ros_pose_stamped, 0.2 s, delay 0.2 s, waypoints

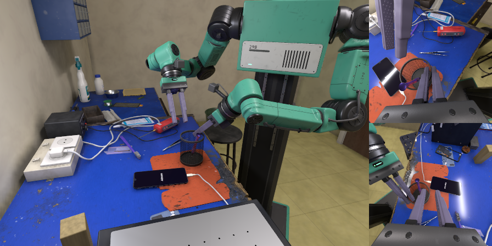R 311 -252 160, 44 40 -80, 67 -74 0, 24. L 257 -209 96, -11 -67 -73, -99 15 0, 6. Camera 886 23 451, -82 -37 -43, -41 91 1
right_pose: {position: {x: 0.3115, y: -0.2516, z: 0.1600}, orientation: {x: -0.885, y: -0.343, z: -0.293, w: 0.113}}
right_gripper: {position: 0.0241}
left_pose: {position: {x: 0.2571, y: -0.2088, z: 0.0964}, orientation: {x: 0.606, y: -0.706, z: 0.237, w: 0.279}}
left_gripper: {position: 0.0062}

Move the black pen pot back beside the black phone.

right_pose: {position: {x: 0.3132, y: -0.2503, z: 0.1541}, orientation: {x: -0.883, y: -0.344, z: -0.297, w: 0.115}}
left_pose: {position: {x: 0.2569, y: -0.2083, z: 0.0970}, orientation: {x: 0.606, y: -0.707, z: 0.239, w: 0.275}}
left_gripper: {position: 0.0162}
